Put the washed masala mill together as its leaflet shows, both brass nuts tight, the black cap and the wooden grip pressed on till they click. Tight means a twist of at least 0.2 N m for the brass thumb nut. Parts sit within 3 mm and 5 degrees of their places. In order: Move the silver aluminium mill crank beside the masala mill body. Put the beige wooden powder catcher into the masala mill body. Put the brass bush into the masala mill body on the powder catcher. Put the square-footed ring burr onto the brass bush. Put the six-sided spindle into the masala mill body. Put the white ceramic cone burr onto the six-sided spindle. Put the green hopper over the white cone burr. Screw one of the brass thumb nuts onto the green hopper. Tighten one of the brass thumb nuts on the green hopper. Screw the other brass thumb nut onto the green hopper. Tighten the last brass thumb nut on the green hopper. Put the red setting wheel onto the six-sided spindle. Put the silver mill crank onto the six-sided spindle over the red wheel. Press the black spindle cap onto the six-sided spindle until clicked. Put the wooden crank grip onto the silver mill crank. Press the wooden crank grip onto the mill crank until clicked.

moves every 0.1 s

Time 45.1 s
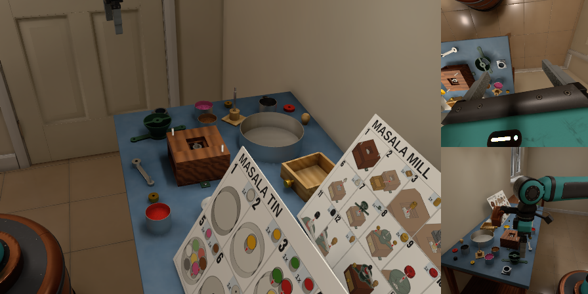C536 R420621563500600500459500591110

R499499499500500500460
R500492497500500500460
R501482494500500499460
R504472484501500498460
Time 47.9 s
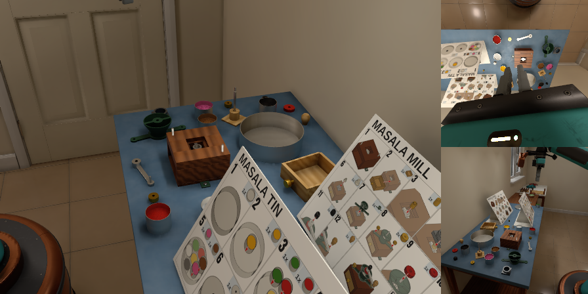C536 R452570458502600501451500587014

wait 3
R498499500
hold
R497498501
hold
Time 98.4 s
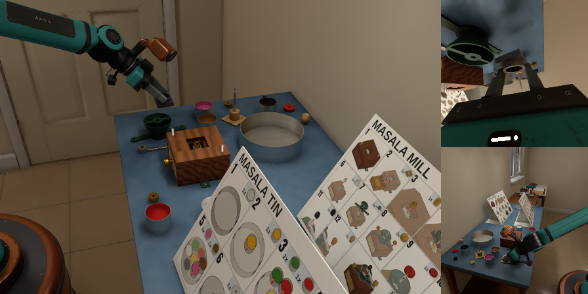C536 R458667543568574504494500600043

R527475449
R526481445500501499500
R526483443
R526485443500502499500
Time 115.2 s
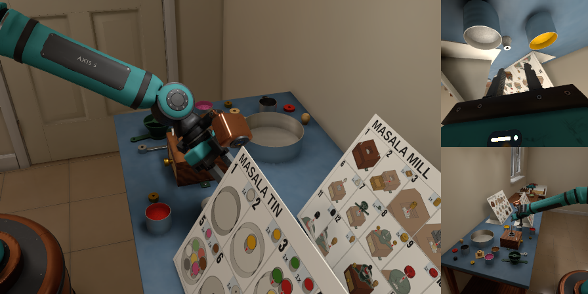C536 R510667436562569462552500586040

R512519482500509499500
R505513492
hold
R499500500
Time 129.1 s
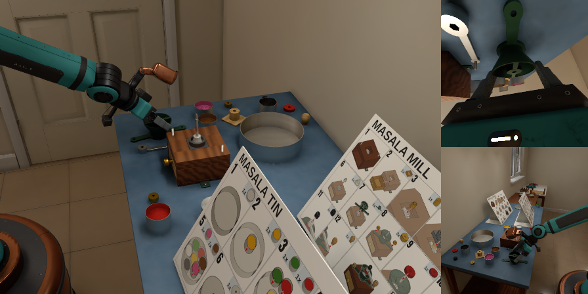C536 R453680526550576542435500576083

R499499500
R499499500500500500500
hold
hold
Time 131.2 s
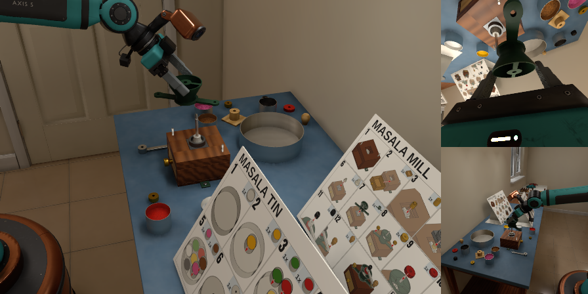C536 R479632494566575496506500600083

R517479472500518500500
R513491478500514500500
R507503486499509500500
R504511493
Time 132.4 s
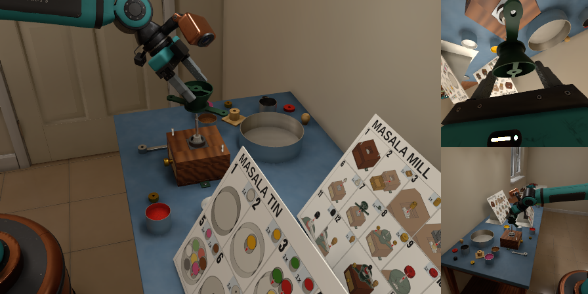C536 R485633485564575483526500597083

R499532500
R498531500
R498524500
R498514500
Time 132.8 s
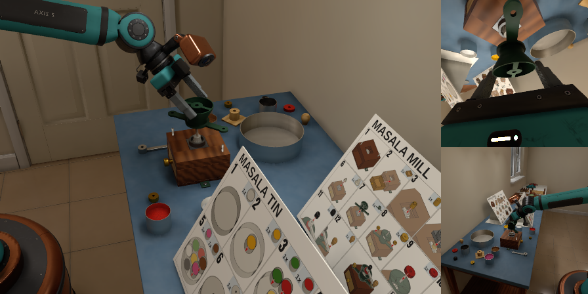C536 R485645485564575483526500597083

R499505500
hold
hold
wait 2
R498500500
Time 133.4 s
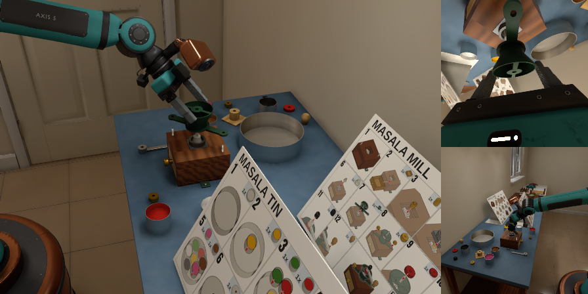C536 R485647485564575483526500597083

R498502500
R498504500
R499504500
R499504500
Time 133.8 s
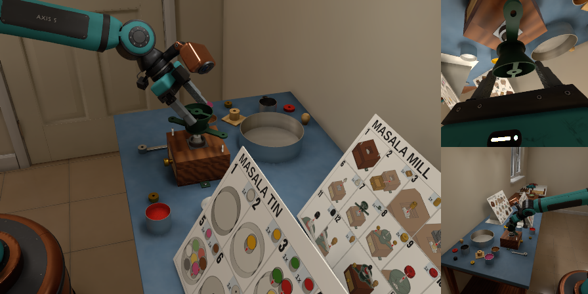C536 R485649485564575483526500597083

R499504500
R499504500
R499504500
R498504500
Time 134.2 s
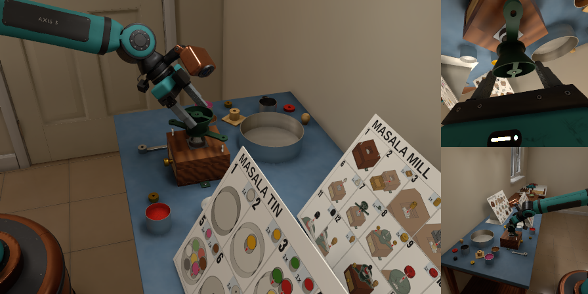C536 R485651485564575483526500597083

R498504500
R498504500
R499504500
R499504500
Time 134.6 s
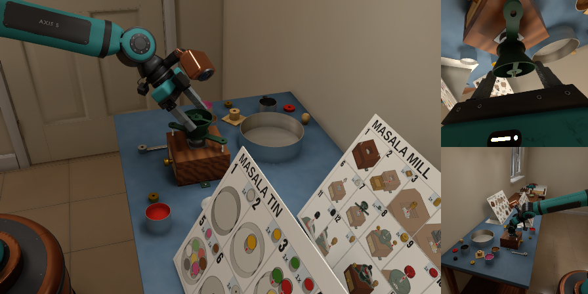C536 R485653485564575483526500597083

R499504500
R499503500
R499503500
R499503500
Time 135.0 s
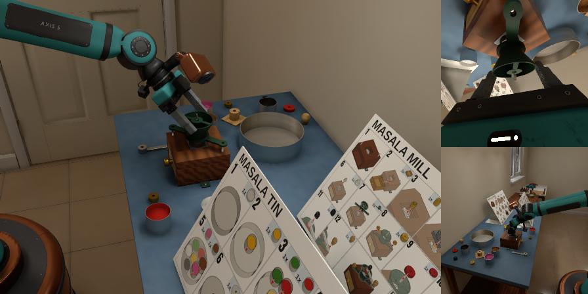C536 R485655485564575483526500597083

R498504500
R499505500
R498504500
R499504500
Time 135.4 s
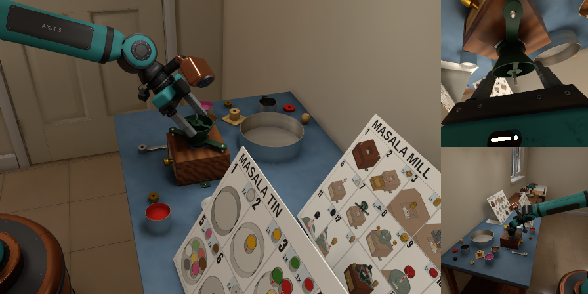C536 R485657485564575483526500597083

R499504500
R499505500
R499504500
R498503500
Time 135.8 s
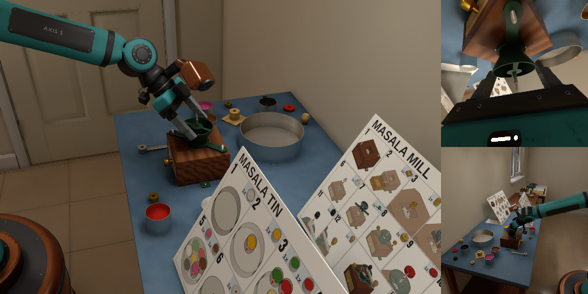C536 R485659485564575483526500597083

R498502501
hold
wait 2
R499499501
hold
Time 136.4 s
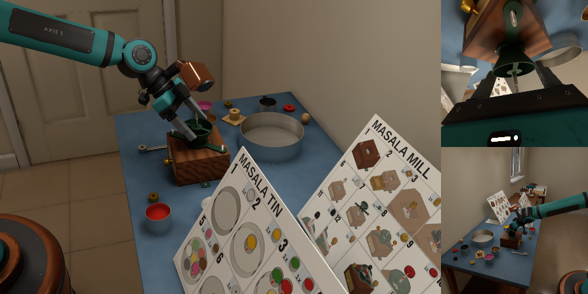C536 R484660485564575483526500597083

R499499502
hold
hold
R499498500
hold
hold
hold
R499498500500500500500
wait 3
R499499500500500500517
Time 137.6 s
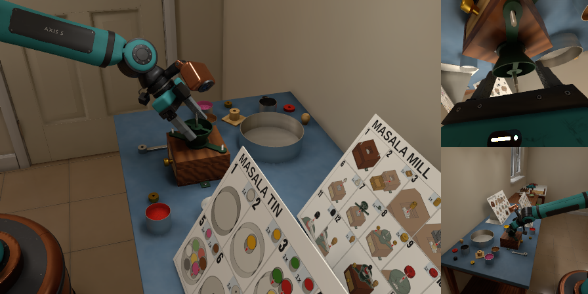C536 R484660485563575482526500596083

hold
R499499500
hold
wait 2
R492492503500499499500
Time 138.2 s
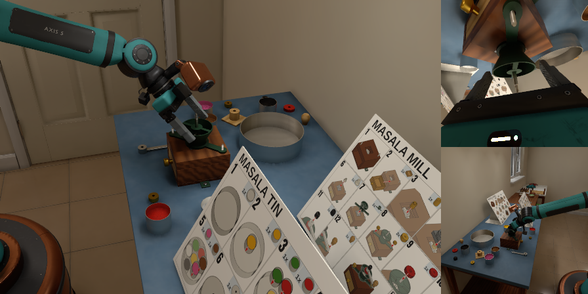C536 R484660485563575482526500596100

R485484505
R478476507
R476475506
R476479501501499503500
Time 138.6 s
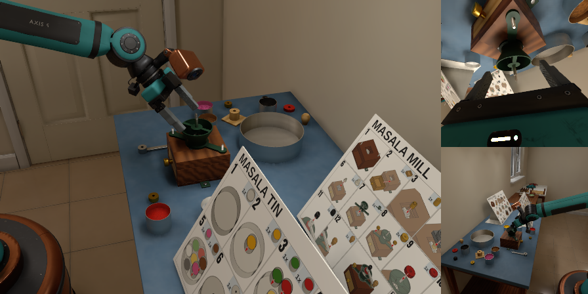C536 R477653488564575483525500597100

R475485493502498506500
R475494483503497510500
R474503474503496514500
R473511466504494518500
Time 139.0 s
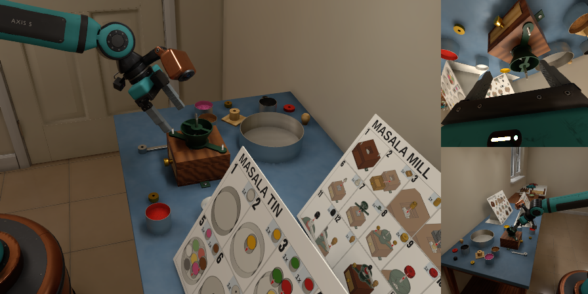C536 R469651481554583488522500598100

R473516460504494521500
R476522457504494523500
R480528456504495524500
R485533457504496524500
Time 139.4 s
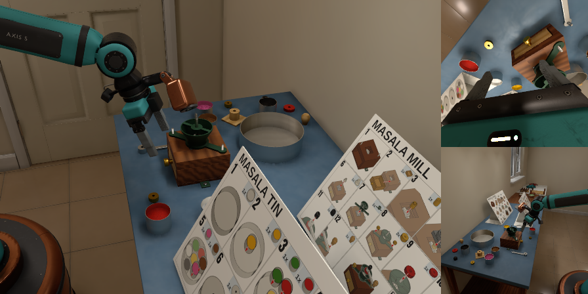C536 R461660466530595496514500599100

R488535458503497524500
R490535461502497522500
R491534467502497520500
R493531477501498514500
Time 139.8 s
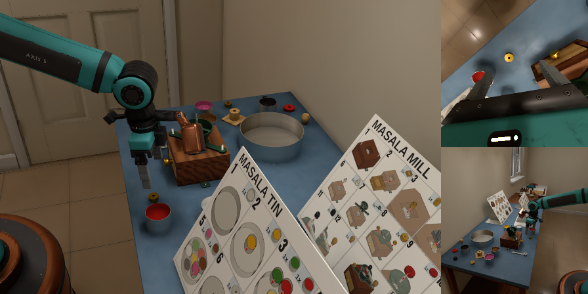C536 R457672453505600500510499599100

R496526487
R498516495499500503500
R498507498
hold
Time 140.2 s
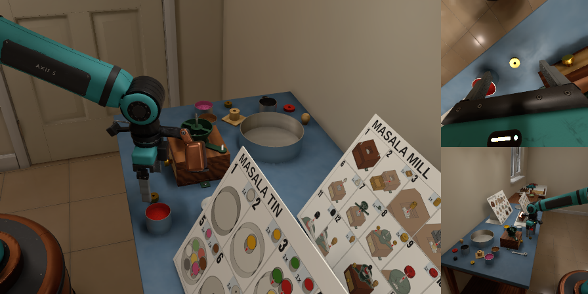C536 R457678451500600500510500599100

hold
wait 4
R499510501500500500460
R499521502500500500460
R499530502500500500460
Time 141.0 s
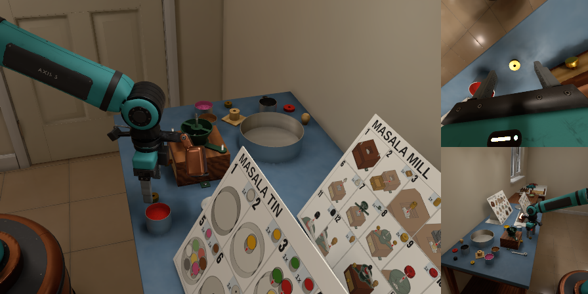C536 R457683451500600500510500599068

R499528501500500500466
R498518500
hold
hold
